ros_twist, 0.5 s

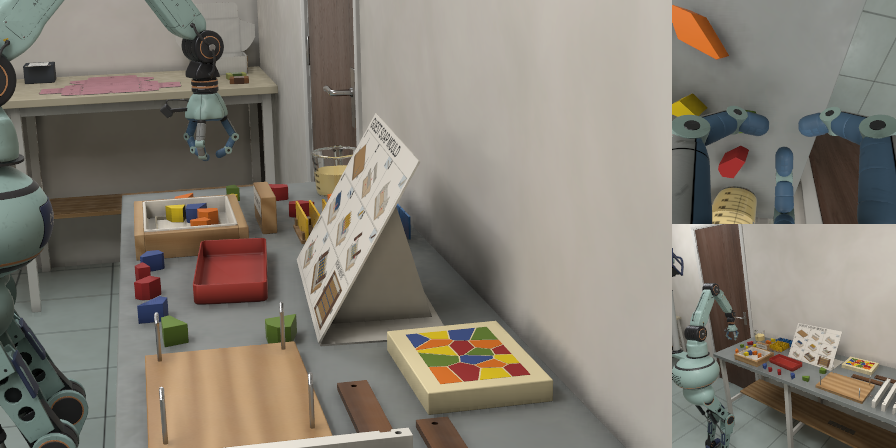R 446 142 87, -1 -1 -100, 39 92 -1, 32, tips 0 -24 133, 20 12 132, -21 12 133. Base. Camera 185 -2310 586, 21 94 -26, 97 -23 -3

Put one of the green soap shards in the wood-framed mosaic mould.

twist: {linear: {x: 0.058, y: -0.078, z: -0.022}, angular: {x: 0.00, y: 0.00, z: 0.00}}
gripper: {position: 0.032}
thumb: {thumb_x: 0.000, thumb_y: 0.000, thumb_z: 0.000}
index: {index_x: 0.000, index_y: 0.000, index_z: 0.000}
middle: {middle_x: 0.000, middle_y: 0.000, middle_z: 0.000}
cmd_vel: {linear: {x: 0.000, y: 0.000}, angular: {z: 0.000}}
